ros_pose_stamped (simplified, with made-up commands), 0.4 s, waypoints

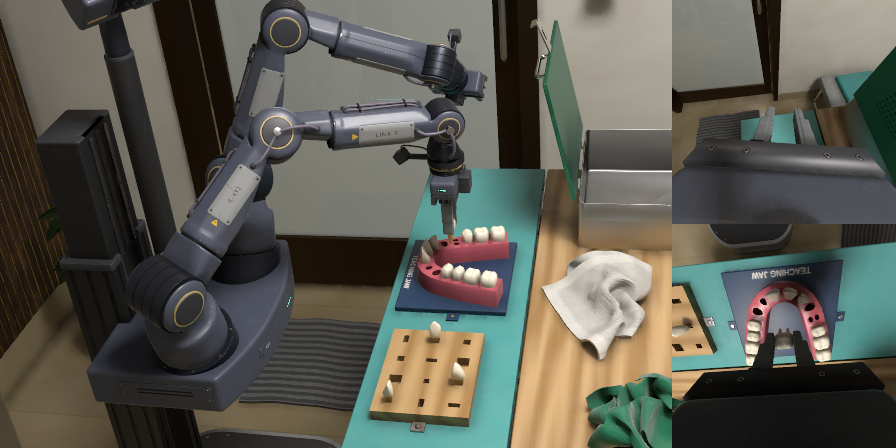R 503 157 131, -1 -1 -100, 0 100 -1, 26. L 504 513 237, 17 74 -64, 97 -23 0, 27. Base. Camera 817 -1501 1195, -27 81 -52, 96 24 -12
right_pose: {position: {x: 0.5026, y: 0.1571, z: 0.1311}, orientation: {x: 0.000, y: -1.000, z: 0.004, w: 0.004}}
right_gripper: {position: 0.0259}
left_pose: {position: {x: 0.5040, y: 0.5127, z: 0.2369}, orientation: {x: -0.710, y: -0.564, z: -0.330, w: 0.262}}
left_gripper: {position: 0.0267}
base: {forward: 0.0000, left: 0.0000, turn_left: 0.000}

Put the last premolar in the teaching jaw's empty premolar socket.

right_pose: {position: {x: 0.5018, y: 0.2075, z: 0.1175}, orientation: {x: 0.132, y: -0.991, z: 0.002, w: 0.005}}
right_gripper: {position: 0.0221}
left_pose: {position: {x: 0.5040, y: 0.5128, z: 0.2368}, orientation: {x: -0.710, y: -0.564, z: -0.330, w: 0.263}}
base: {forward: -0.0001, left: 0.0000, turn_left: 0.000}
